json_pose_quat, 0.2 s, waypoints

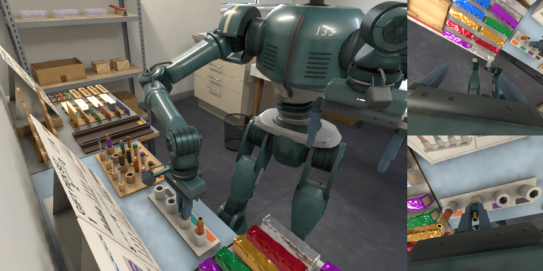R 475 -94 849, 1 0 -100, -26 -96 0, 15. L 371 200 1101, 0 0 -100, 0 -100 0, 110. Base. Camera 837 224 1355, -70 -51 -51, -60 80 2
{"right": {"position": [0.475, -0.094, 0.849], "rotation": [0.001, 0.991, -0.134, 0.003], "gripper": 0.015}, "left": {"position": [0.371, 0.200, 1.101], "rotation": [0.000, 1.000, 0.001, 0.000], "gripper": 0.110}, "base": [0.000, 0.000, 0.000]}

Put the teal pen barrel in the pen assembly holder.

{"right": {"gripper": 0.026}}
